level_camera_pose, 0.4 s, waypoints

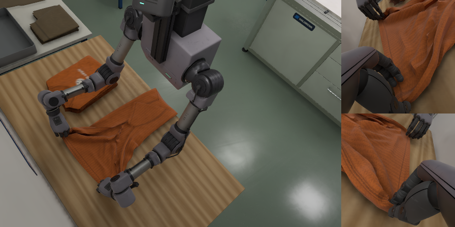R -348 1322 669, 0 100 0, 57 0 -82, 0, tips 15 35 125, 21 49 125, 5 51 126, -11 47 122, -28 49 109. L -82 1342 385, -2 100 2, 76 3 -65, 36, tips 15 -22 124, 23 -72 125, 5 -72 126, -13 -72 122, -34 -73 109. Base. Camera 1362, 14 84 53, 99 -16 0
R413831417500600500557500418000t500500500i500500500m500500500r500500500l500500500 L479836346498600502576503435036t500500500i500500500m500500500r500500500l500500500 B500500500

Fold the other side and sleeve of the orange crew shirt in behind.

Rt504533486i499484493m500490495 L479836346498600502576503435035t500499500m500500499l500501500
